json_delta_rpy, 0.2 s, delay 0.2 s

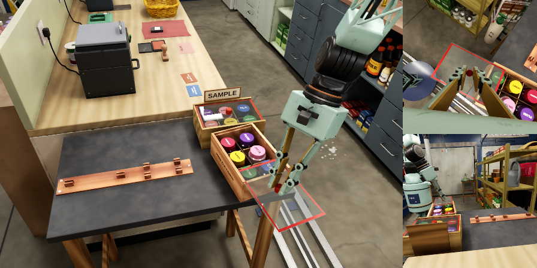R 486 413 117, -20 35 -91, 87 49 -1, 21. Base. Camera 7 737 740, 75 -17 -64, -22 -98 0

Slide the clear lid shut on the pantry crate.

{"arm": {"position": {"x": 31.7, "y": 4.9, "z": 0.1}, "grip": 0.07}}
